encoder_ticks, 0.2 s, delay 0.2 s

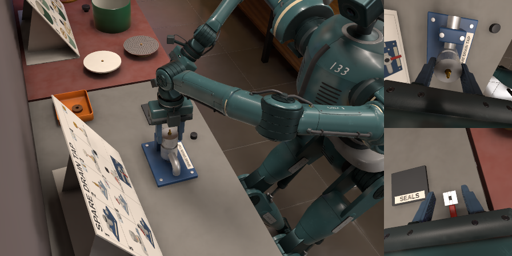R joints 40 95 -66 128 -140 39 59, 418 -390 824, 65 1 -76, 1 -100 0, 52. L joints 100 -6 -107 61 -73 80 -30, 502 -75 882, 0 1 -100, -100 7 0, 48. Torso joints 313. Base. Camera 776 726 1715, -28 -67 -68, -94 34 6
2505,3134,1299,3504,459,2487,2717,52,3190,1984,833,2744,1222,2962,1706,48,313,0,0,2048

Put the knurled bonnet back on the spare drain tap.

2505,3134,1299,3505,459,2487,2717,52,3163,1995,879,2746,1181,2988,1123,38,313,0,0,2048
